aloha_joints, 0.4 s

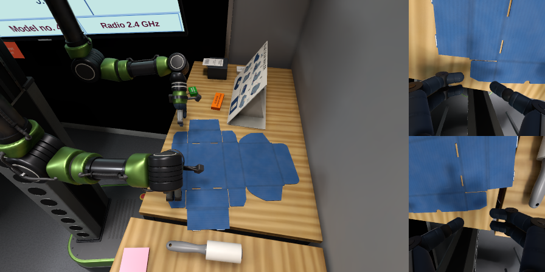R joints 15 -2 106 48 -110 91, 437 -222 119, 0 10 -99, -2 -99 -10, 40, tips 0 -29 129, 12 28 131, -12 28 131. L joints -2 -3 99 46 -94 95, 445 113 72, 0 -10 -99, -2 -99 10, 41, tips 0 29 130, 12 -28 131, -12 -28 131. Torso joints 780. Base. Camera 506 -600 750, 3 68 -73, 100 -5 0
[-0.041, -0.046, 1.732, 0.804, -1.636, 1.663, 0.32, 0.000, 0.029, 0.130, 0.012, -0.028, 0.131, -0.012, -0.028, 0.131, 0.263, -0.031, 1.854, 0.837, -1.923, 1.590, 0.32, 0.000, -0.029, 0.129, 0.012, 0.028, 0.131, -0.012, 0.028, 0.131, 0.780, 0.000, 0.000, 0.000]

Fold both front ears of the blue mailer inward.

[-0.064, -0.039, 1.559, 0.805, -1.498, 1.566, 0.32, 0.000, 0.029, 0.130, 0.012, -0.028, 0.131, -0.012, -0.028, 0.131, 0.285, -0.031, 1.581, 0.781, -1.746, 1.367, 0.32, 0.000, -0.029, 0.129, 0.012, 0.027, 0.131, -0.012, 0.027, 0.131, 0.780, 0.000, 0.000, 0.000]
